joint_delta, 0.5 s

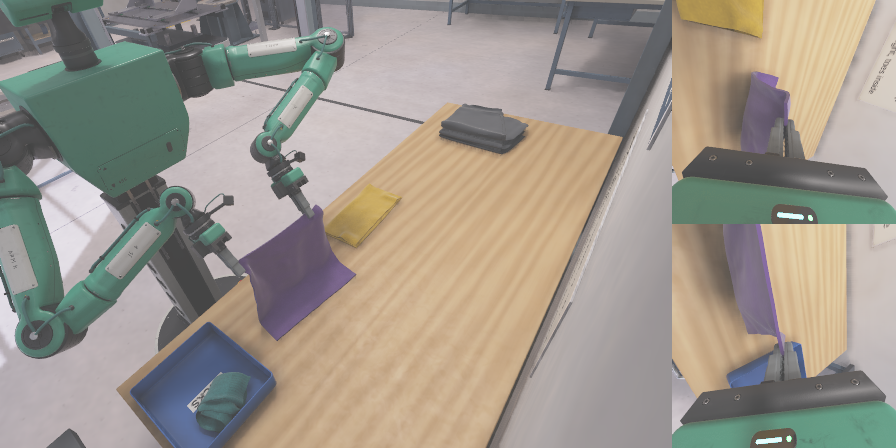R joints 40 23 -63 125 13 -102 159, 512 -43 1005, 61 6 -79, 79 -1 61, 3. L joints 92 52 -120 134 29 -68 10, 515 204 1005, 63 -5 -78, 78 0 63, 4. Torso joints 747. Base. Camera 1109 -301 1646, -52 53 -67, 77 63 -10

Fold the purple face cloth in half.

R463496499511544466520497 L478503487515551509489502 B500500500
